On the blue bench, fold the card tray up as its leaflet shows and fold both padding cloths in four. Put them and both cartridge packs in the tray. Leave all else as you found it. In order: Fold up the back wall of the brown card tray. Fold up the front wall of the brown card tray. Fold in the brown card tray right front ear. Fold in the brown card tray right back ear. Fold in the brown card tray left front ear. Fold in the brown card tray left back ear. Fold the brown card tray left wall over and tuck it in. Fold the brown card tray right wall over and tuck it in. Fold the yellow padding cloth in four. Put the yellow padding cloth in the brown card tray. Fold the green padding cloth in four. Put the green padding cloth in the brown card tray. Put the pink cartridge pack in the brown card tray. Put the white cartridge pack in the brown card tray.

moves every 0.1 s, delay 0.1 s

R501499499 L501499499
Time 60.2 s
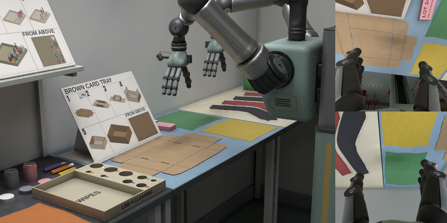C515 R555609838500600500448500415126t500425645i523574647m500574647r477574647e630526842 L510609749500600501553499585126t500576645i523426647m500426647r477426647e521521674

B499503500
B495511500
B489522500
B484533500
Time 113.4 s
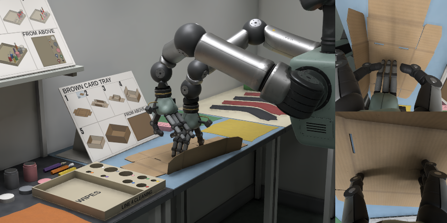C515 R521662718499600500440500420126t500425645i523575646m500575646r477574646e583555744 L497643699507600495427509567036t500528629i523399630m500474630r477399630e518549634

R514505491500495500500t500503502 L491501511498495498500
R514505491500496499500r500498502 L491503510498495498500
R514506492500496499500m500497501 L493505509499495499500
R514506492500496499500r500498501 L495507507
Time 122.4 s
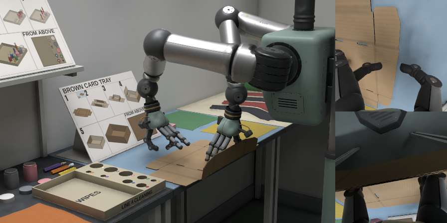C515 R551661698487599509430498429126t500424645i523574647m500574647r477574647e557543747 L493658705522597486422526557036t500528629i523399630m500474630r477399630e495554650

Re496497500 Le501494505
Re496498500 Le502495505
Re496498500 Le502494505
R501499500e497497499 Le502495506
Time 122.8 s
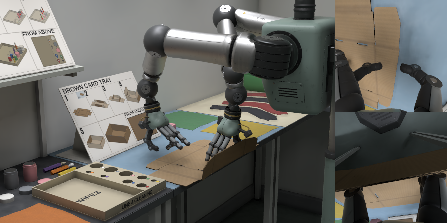C515 R551661698487599509430498429126t500424645i523574647m500574647r477574647e555542746 L493658705522597486422526557036t500528629i523399630m500474630r477399630e495551651

Re497497500 L501499499e502495505
Re498497500 Le502496506
Re498498500 Le503496505
R501499500
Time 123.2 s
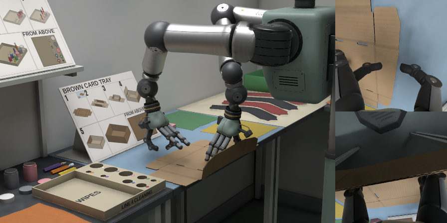C515 R551661698487599509430498429126t500424645i523574647m500574647r477574647e553541745 L493658705522597486422526557036t500528629i523399630m500474630r477399630e495548653

Re500498501 L501498500e502498503
Re500498501 Le502498503
hold
L502499499
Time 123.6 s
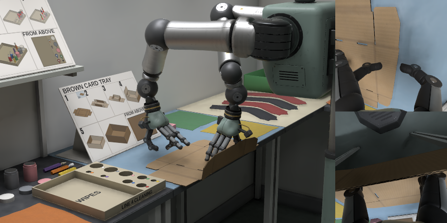C515 R551661698487599509430498429126t500424645i523574647m500574647r477574647e553540745 L493657705522597486422526557036t500528629i523399630m500474630r477399630e496547654

hold
hold
hold
R501500500 L500499499498500498500
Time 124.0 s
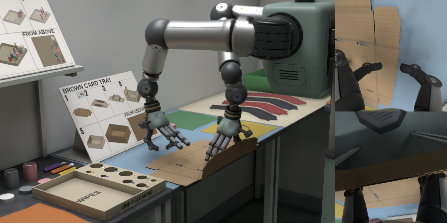C515 R551661698487599509430498429126t500424645i523574647m500574647r477574647e553540745 L494658705522597486422526557036t500528629i523399630m500474630r477399630e496547653

R501501500 L500498499496500496500
R501502500 L500498499495500495500
R501503501 L500498499495500495500
R501503501 L500498499496501495500
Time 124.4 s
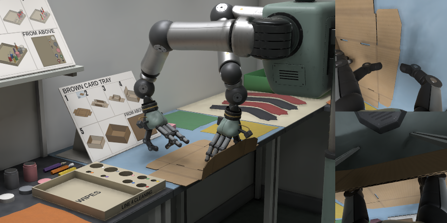C515 R551662698487599509430498429126t500424645i523575646m500574647r477574647e553540745 L493657704528594480424534555036t500528629i523399630m500474630r477399630e499549658

R501503501 L500498500496501495500
L500498500
Rm500499499
R500503500i500498501
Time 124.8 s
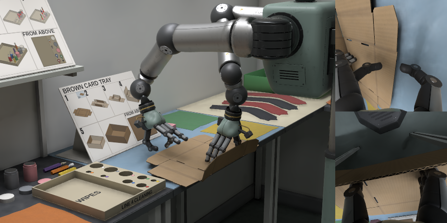C515 R552662698487599509430497429126t500424645i523575646m500575647r477574647e553541745 L493657705532591476426540554036t500528629i523399630m500474630r477399630e504552665

L501499499
hold
Rt500501501i500498501m500499501
R501502501501500501500 L502502498499499499500
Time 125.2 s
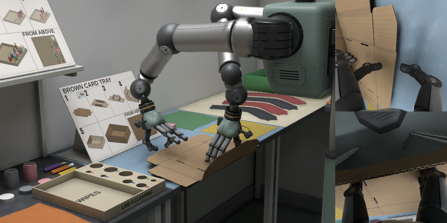C515 R551662698487599509430497429126t500423645i523575646m500574646r477574647e553541745 L493657705532592476426540554036t500528629i523399630m500474630r477399630e504552665

R501502501502500502500t500502501r500500499 L503505497498499498500
R501503501502500502500i500497501m500498501 L504506497498500497500
R501503500502500502500 L504505498
L506504497499500499500
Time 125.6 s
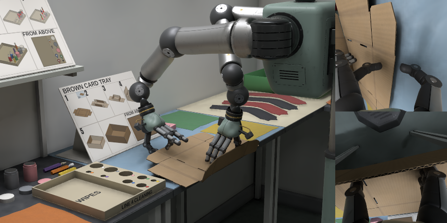C515 R552662698485598511430497429126t500424645i523575646m500574646r477574646e553541744 L494659704536590474428544553036t500528629i523399630m500474630r477399630e506554667

L507502495499500499500
L508501494
L508500493
Rt500503501r500500501 L508499493
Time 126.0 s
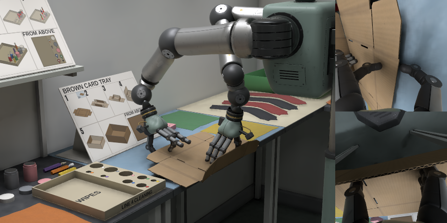C515 R552662697484598511430497429126t500424645i523574646m500574646r477574646e552541743 L497660702536589473428545553036t500528629i523399630m500474630r477399630e506555666

L508499493
L509500493
L509500494
hold
